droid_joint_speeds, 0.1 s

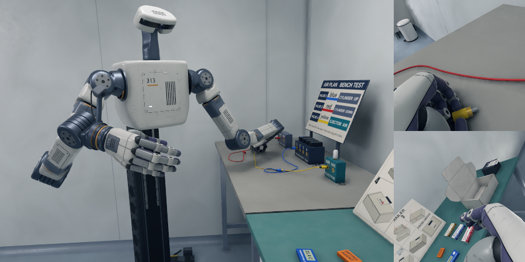R joints 16 36 1 109 -107 53 -126, 588 -220 294, 22 93 -31, 97 -24 -3, 96, tips 15 -12 123, 21 106 124, 4 106 125, -13 107 122, -28 104 102. L joints 13 26 96 73 -58 -99 124, -40 706 -5, -24 29 -93, 76 65 0, 2, tips 18 -34 105, 20 -57 107, 7 -44 71, -10 -40 63, -21 -39 57. Torso joints 802. Base. Camera 1140 -496 442, -83 53 -18, 55 83 -4

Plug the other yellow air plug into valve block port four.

[0.00, 0.00, 0.01, -0.01, 0.02, 0.00, -0.02, 0.00, 0.000, 0.000, 0.000, 0.000, 0.000, 0.000, 0.000, 0.000, 0.000, 0.000, 0.000, 0.000, 0.000, 0.000, 0.000, 0.01, -0.19, -0.12, 0.47, 0.02, 0.02, -0.23, 1.00, 0.000, 0.000, 0.000, 0.000, 0.000, 0.000, 0.000, 0.000, -0.010, 0.000, 0.000, 0.000, 0.000, 0.000, 0.000, 0.001, 0.000, 0.000, 0.00]
